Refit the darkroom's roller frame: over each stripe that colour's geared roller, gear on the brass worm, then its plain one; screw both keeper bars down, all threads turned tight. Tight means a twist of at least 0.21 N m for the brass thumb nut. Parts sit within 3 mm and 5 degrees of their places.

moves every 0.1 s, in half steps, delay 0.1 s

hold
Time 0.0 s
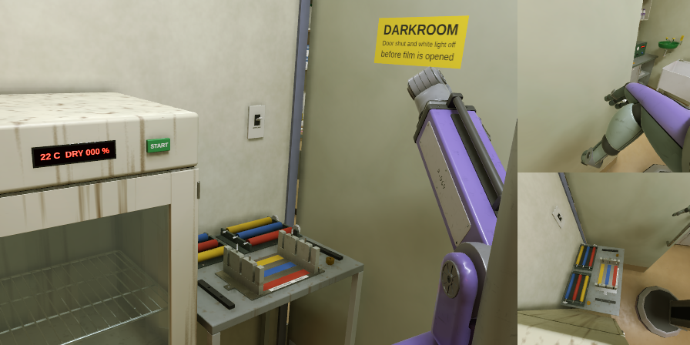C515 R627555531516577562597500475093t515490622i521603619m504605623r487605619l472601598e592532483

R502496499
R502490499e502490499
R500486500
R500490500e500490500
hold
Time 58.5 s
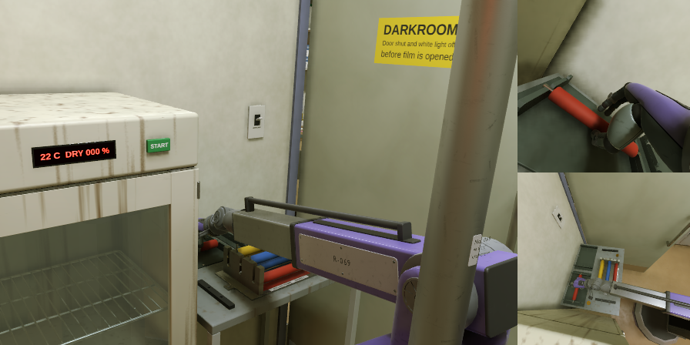C515 R450660582477593528441464572036t515522622i524573623m506573623r491531578l482532571e493618529

hold
hold
Rt500501500i500497500m500498500
Rt500504500i500494500m500495500
Ri500494500m500495500
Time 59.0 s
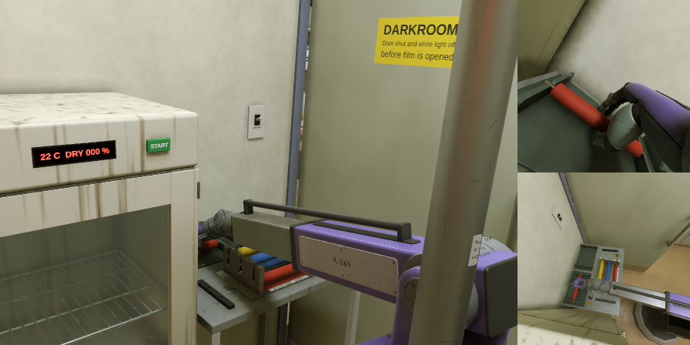C515 R450661582477593528441464572035t515522622i524572623m506573623r491531578l482532571e493619529

Rt500504500i500493500m500495500
Rt500499500i500494499m500495500
Ri500494499m500495500
Ri500499500m500495500
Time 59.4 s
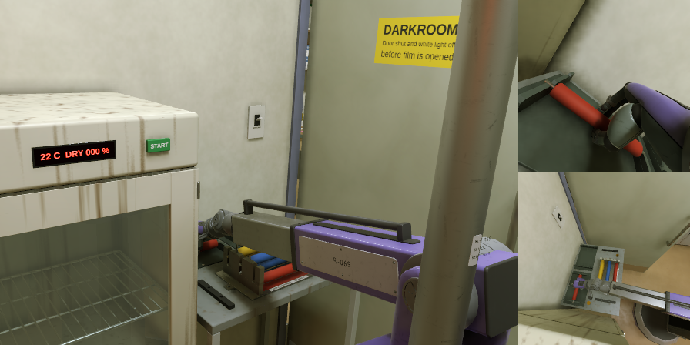C515 R450661582477593528441464572026t515524622i524564623m506566623r491531578l482532571e493619529

Ri499501500m500495500
Rt500502500i499500500m500499500
Rt501510498i499496499m500496498r500499498l501500499
Rt502518495i499492498m500493496r501499496l502499496
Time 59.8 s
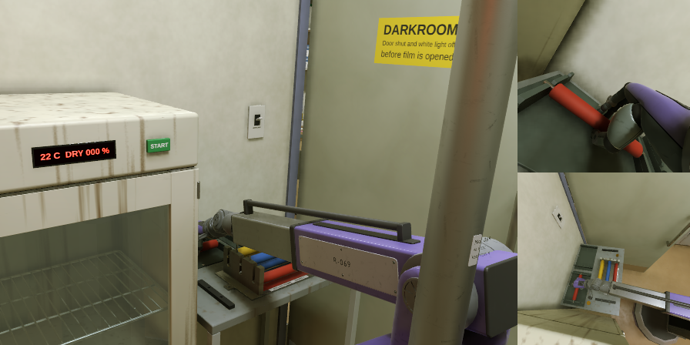C515 R450661582477593528441464572025t515523622i524564623m506563623r491531578l482532571e493619529

Rt502522493i499489497m499489495
R502492499r500499496l502499496
R502472499r500499496l502499496
R502448499r500499496l501499496
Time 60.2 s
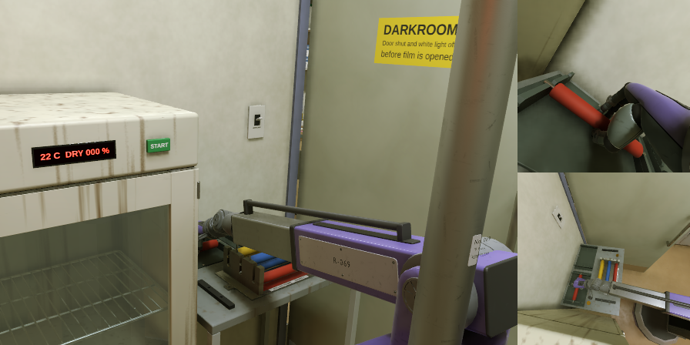C515 R449661582477593528441464572022t515525622i524562623m506562623r492530574l483531566e493619529

R506420498t502521493r500499496l501499496
R514406492503500500500r500499496l501500497
R545416477505500504500r500499496l501500497
R578438461505500504500r500499496
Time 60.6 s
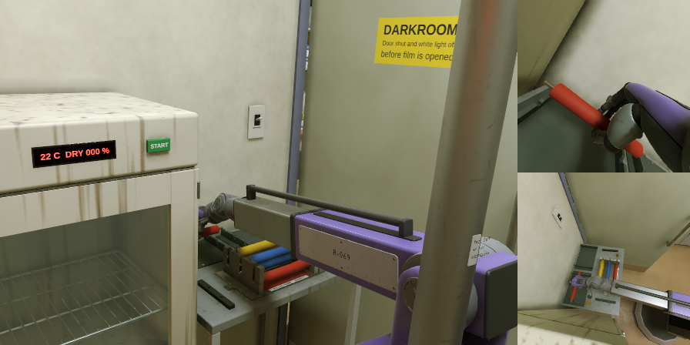C515 R451646581477593529441463572022t515525622i524562623m506562623r492529570l484530561e494607528

R602460454
R607470451504500502500r500500496l500501499
R610478451
R610480448501500502500
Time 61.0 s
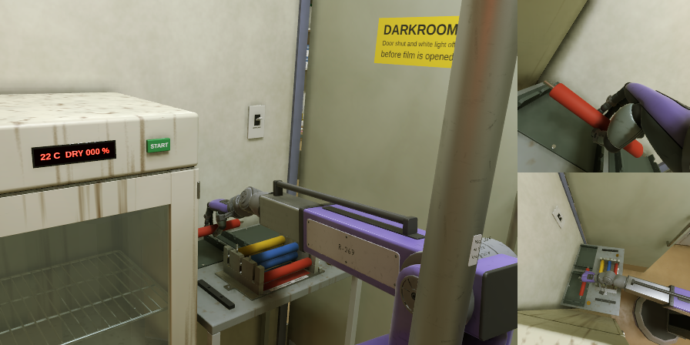C515 R470638572475591532442459571022t515525622i524562623m506562623r492528567l483530558e510601518

R609478449m500490496r500500497l500501499
R609478449
R612478450
R610480448
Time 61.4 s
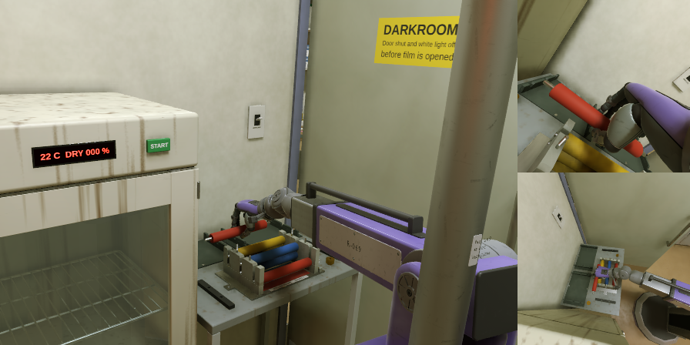C515 R491634563474591532442459571022t515525622i524562623m506562623r492528564l483531557e530597507

R610478448
R609482449497500500500
R604498453496500498500
R595518457
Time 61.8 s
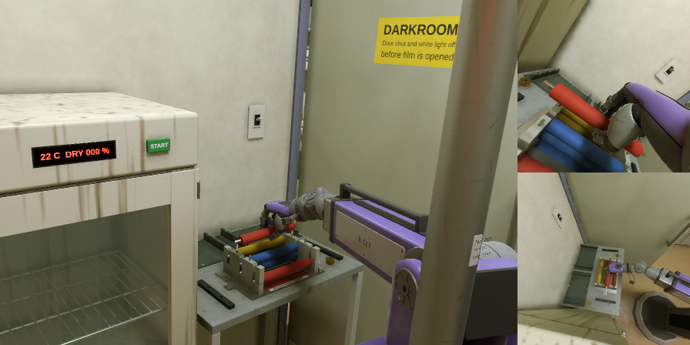C515 R512631553474591532442459571022t515525622i524562623m506562623r492528564l483531557e548594496

R562540473
R532552487
R509538496
hold
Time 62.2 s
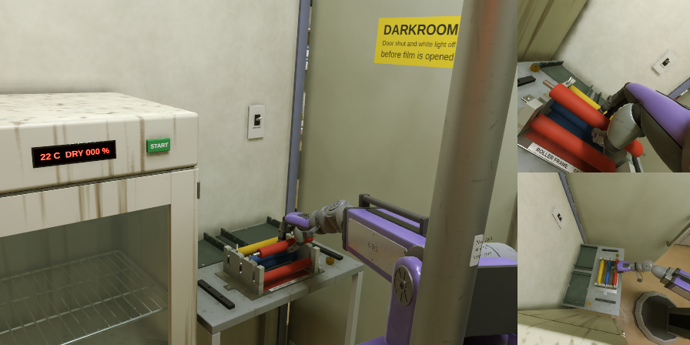C515 R523640548475592531442460571022t515525622i524562623m506562623r492528564l483531557e559600490

R502500499
hold
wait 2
R503506500498500501500
R504516502
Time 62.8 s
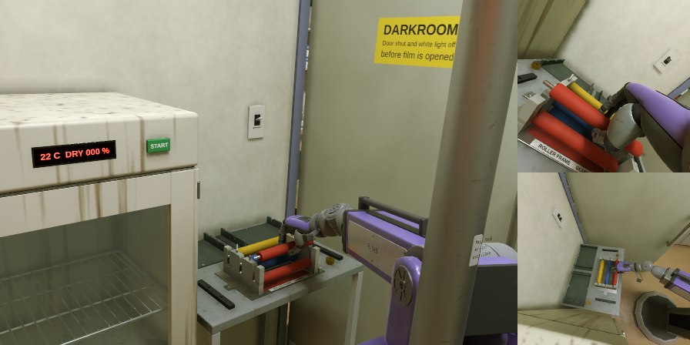C515 R523640548475592531442460571022t515525622i524562623m506562623r492528564l483531557e559600491

R503522500
R502524499
R502528499
R502530499
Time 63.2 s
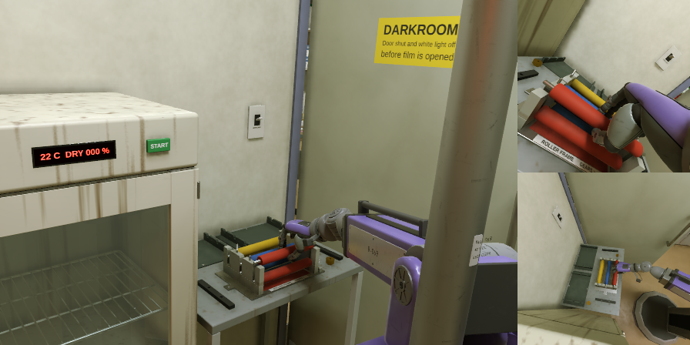C515 R523644548475592530442460571022t515525622i524562623m506562623r492528564l483531557e559604491

R502528499
R502522499
R502512499
R502502499
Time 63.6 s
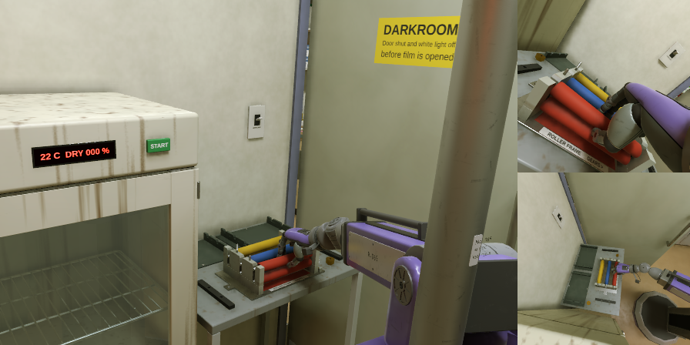C515 R523650548475592530442461572022t515525621i524562623m506562623r492528564l483531557e559608492

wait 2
R500498497t501511497i499495499m500494498
R500498497497500500500t501500500i500501500m500501500r500500499
R502498499496500498500t500499500r500499500
Rr499500500
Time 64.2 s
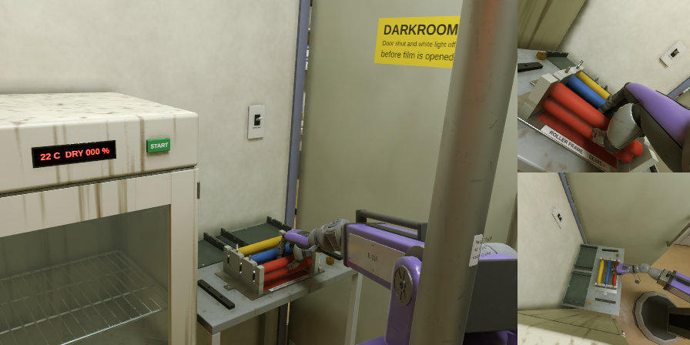C515 R523651548475592530442461572024t515525622i524564623m506563623r492528564l483531557e559609492

R502498499498500497500t500499500i500501500m500500499r500501500
Rm500501500r500501500
R503498498498500497500t500495500i500505500m500505500
R503498498496500498500t500496500i500507500m500509500r499501506l499501504
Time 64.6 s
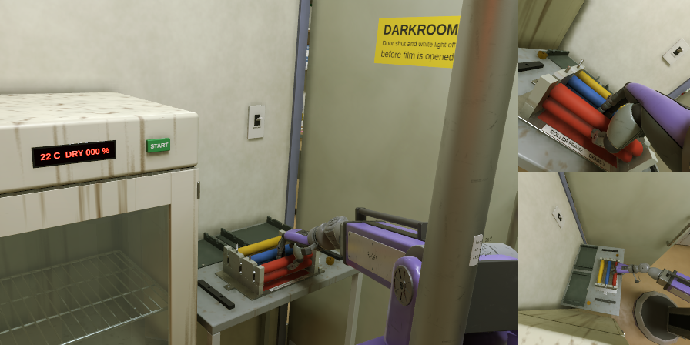C515 R523651548476593528442464572027t515523622i524565623m506565623r492529564l483531557e558608492

R503492498t500498500m500507500l500500506
R504486495t500501500l500500510
R507476493t500502500r500501508l500500506
R507468490502498499500i499501500r500501507l500501504
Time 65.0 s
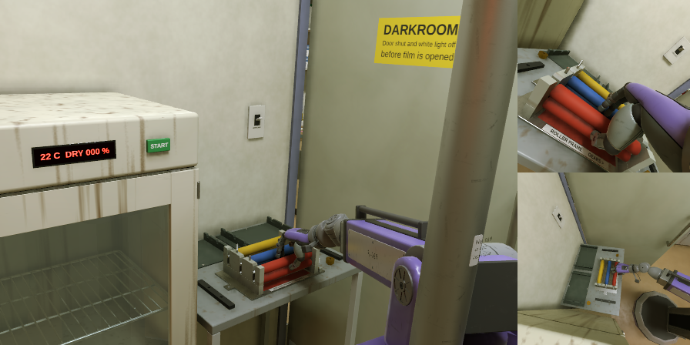C515 R524650548477594526441465573037t515520622i524572623m506573623r492530571l482531563e558606492

R494462487502490496500r500501503l500501502
R476462483503480490500r500501502l500501505
R447464474507464483500
R424468463511450477500l500500502
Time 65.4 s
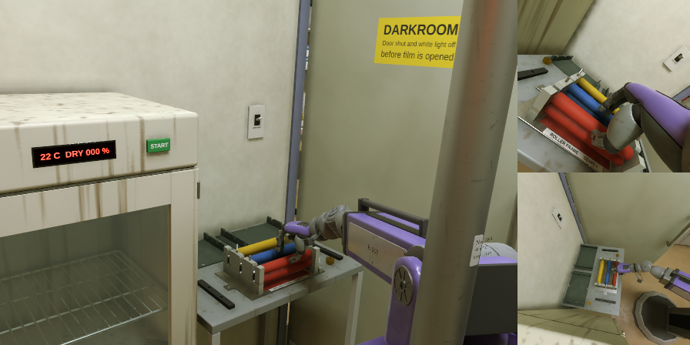C515 R523643545479594526436466569036t515522622i523573623m506573623r492531577l482532568e558600491

R409470455513440476500l500500501
R404472451513436476500
R404472451512436479500
R404472451510436480500
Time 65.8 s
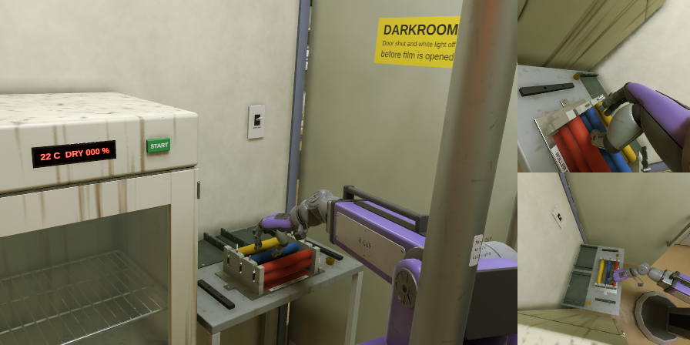C515 R507637537484595527411475538036t515522622i523573623m506573623r492531578l482532570e547593493

R404474451510434483500
R405480452508434484500
R410508456506434484500
R424540463501436484500
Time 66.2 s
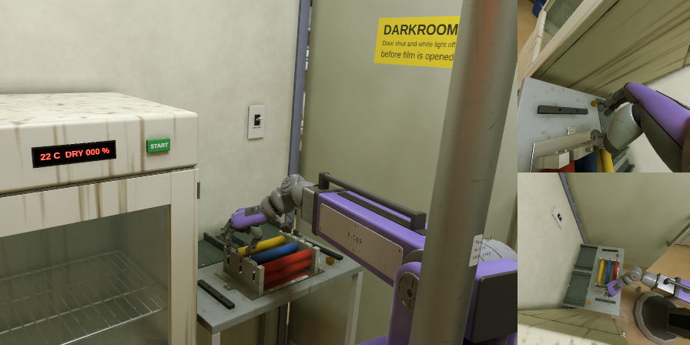C515 R487633528485595527401487494036t515522622i523573623m506573623r492531578l482532570e532587496

R449574477498436484500
R476590490497438485500
R494584499495448489500
R500564500494460492500
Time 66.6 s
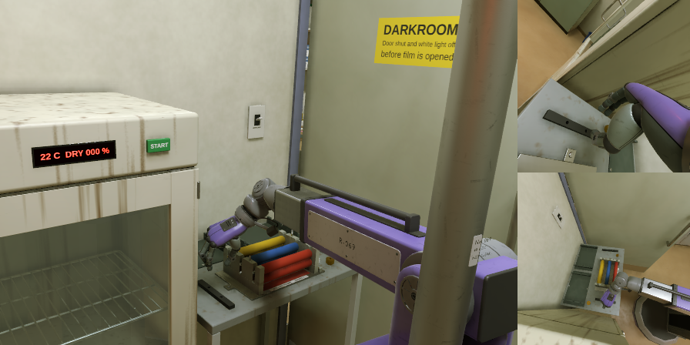C515 R476645522486597522412498453036t515522622i523573623m506573623r492531578l482532570e518594506

R503534500495476493500
R502514499
hold
hold
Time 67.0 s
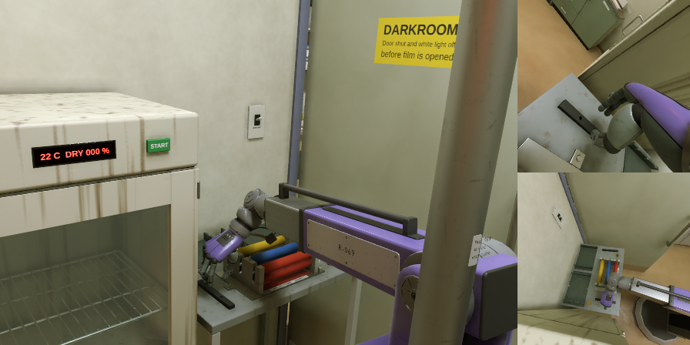C515 R476654522487598516423500437036t515522622i523573623m506573623r492531578l482532570e514600512

hold
R500512503500502500500t500503500i500497500m500496500
R497528507t500502500i500499500m500498500
R496538508498502501500t500509499i500496500m500495499r500499498l501500499
R497538507t499501500i500498500m500498500r499500500l500500501
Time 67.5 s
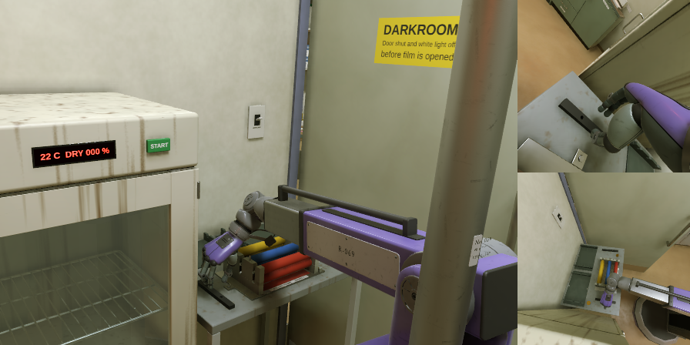C515 R476657523487598516422500437032t516523622i523571623m506571623r492531578l482532570e513603513

R498532504t500503500m500497500l500500501
R498524504t501509497i500494499m500494498r500500497l501500498
Rt500499500i501500500m500501500r501500500l501500501
Ri500501500
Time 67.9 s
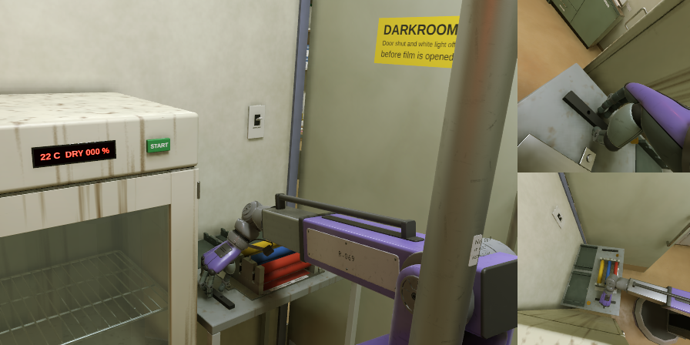C515 R475664524487598515422499438023t515529621i523568623m506567622r491531578l482532570e512609515

R502498499r500500501
Rt500498501
hold
Rt500503500i500498500m500497500l500501500
Rt500505500i500497500m500495500
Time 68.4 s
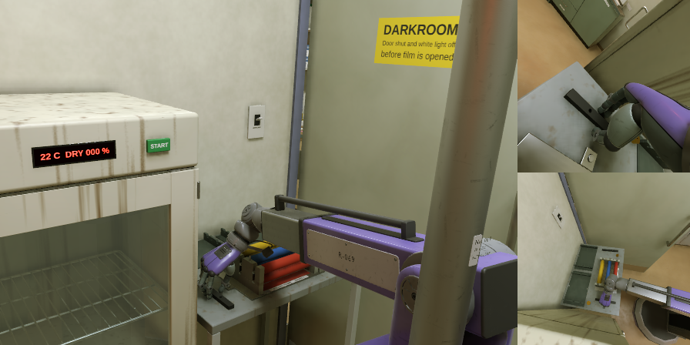C515 R475664524487598516422499438028t515526622i523569623m506569623r492531578l482532570e512609515

Rm500495500
Rt500504500i500496500m500495500
Rt500504500m500495500
Ri500496500m500495500
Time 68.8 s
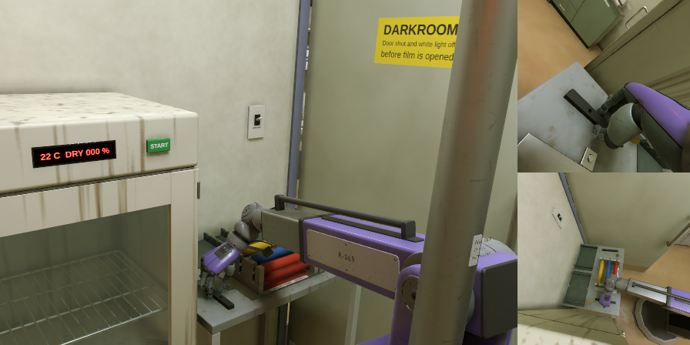C515 R475664524487598516422499438018t515531622i523565623m506563623r492531578l482532570e512609515

Rt500499500i500496500m500500499
Ri500496499m500501499
Ri500496499
Rt501508498i500499500m500495499r500500499
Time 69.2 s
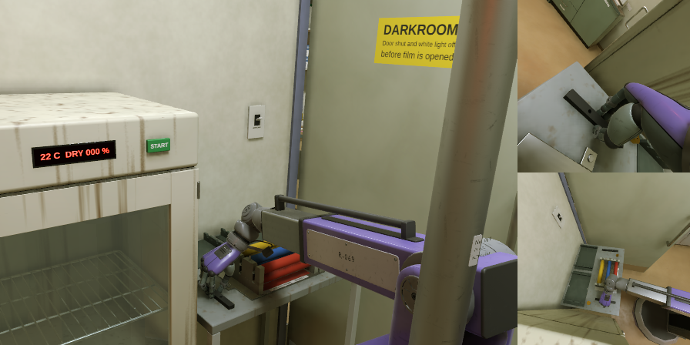C515 R475664524487598516422499438017t515530622i524561623m506563623r492531578l482532570e512609515

Rt501515495i499496499m500492498r500499496l501499497
Rt502520493i499493499m499490497
R503486500i499492498r500499496l502499496
R504462499503500500500t502517494m499490496r500499496l502500496
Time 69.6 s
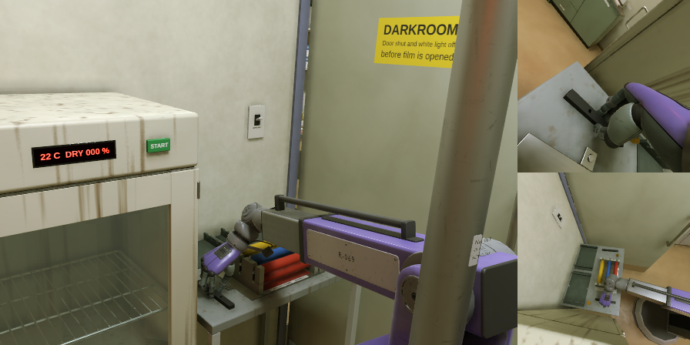C515 R475664524487598516422499438013t515533621i524561623m506561623r492530575l482531567e512609515

R515438511506500501500i498491498r500499496l502500496
R534424527510500503500r500499496l501499496
R549416544508500504500r500499496l500499496
R556414551505500504500
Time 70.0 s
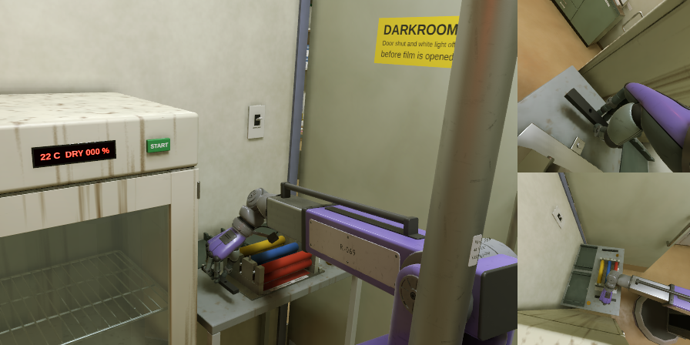C515 R479652528485597520422501438013t515533622i523561623m506561623r492529571l484531562e515601515

R558412554r500499496l500500497
R557414553496500498500r500499496
R547438545492500496500
R536474536490500497500i499492498r500500496l501501498
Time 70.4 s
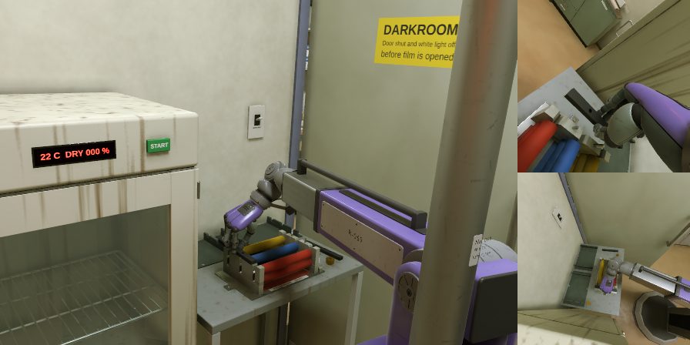C515 R489635538485597519422500438013t515533622i523561623m506561623r492528567l483530558e525587524

R523502523493500497500
hold
hold
hold
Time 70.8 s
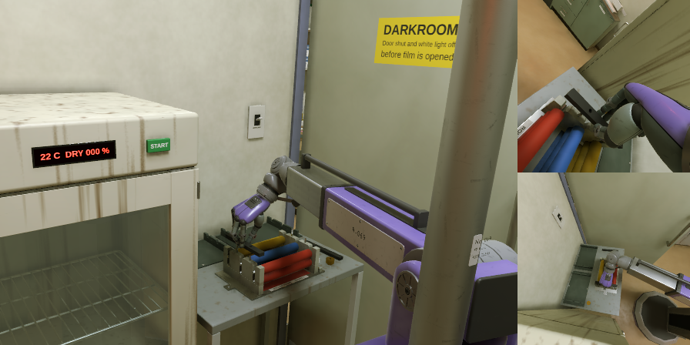C515 R493635542486598515422499438013t515533622i523561623m506561623r492528565l484531556e528585531

hold
R502502499498496501500
R500506500496492501500
R500510500496492501500
R500510497
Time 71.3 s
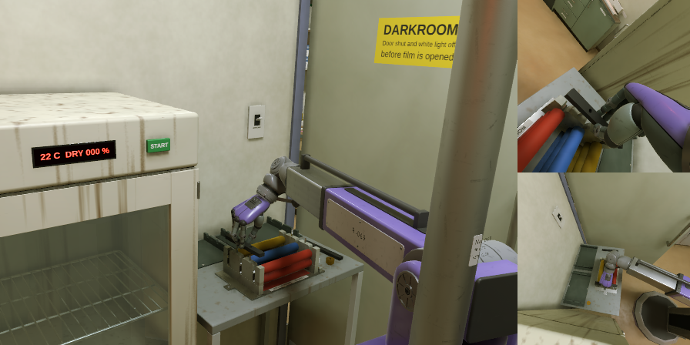C515 R493636542486598514423498436013t515533622i523561623m506561623r492528565l484531556e527585532

R502510496
R502510499
R502510499
R502510499t501516494i499493498m500490495r500501498l500500501
